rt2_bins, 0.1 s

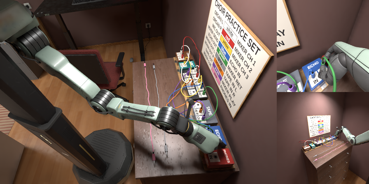R 57 -815 87, 49 -27 -83, -49 -87 0, 0, tips 22 42 128, 25 69 131, 8 53 79, -13 50 71. Base. Camera -319 -712 797, 57 32 -76, 36 -92 -12

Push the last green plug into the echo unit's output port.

0 128 128 126 128 128 128 255 128 128 128 128 128 128 128 128 128 128 128 127 128 128 128
